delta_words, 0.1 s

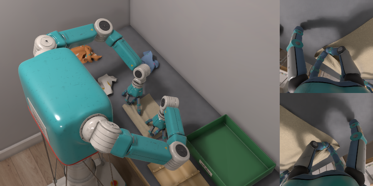R 100 1469 991, -29 94 -17, -78 -34 -52, 0, tips 0 -1 120, 76 0 122, 0 12 120, -76 0 122. L -23 1469 1188, -27 94 -20, 78 33 53, 0, tips 0 7 120, 76 0 122, 0 -4 119, -83 0 119. Base. Camera 1484, 1 76 65, 100 -2 0

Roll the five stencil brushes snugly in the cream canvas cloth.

R right 2 away 1 tipaway 1 tipright 2 open 7t500487502i515500491m500502502r486500492 L right 2 up 1 away 1 tipaway 1 tipright 2 open 8t500508501i515500491m500491502r491500494 B500500500
